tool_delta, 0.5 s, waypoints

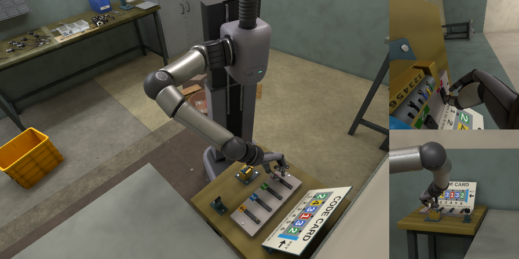R 203 659 427, 42 79 -45, 81 -10 57, 4, tips 12 28 104, 13 51 105, 6 37 62, -8 34 55. Base. Camera 695, -8 70 71, 99 11 0

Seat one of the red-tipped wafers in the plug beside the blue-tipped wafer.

R504499506500500500501t500500500i501500500m500500499r500500500 B500500500
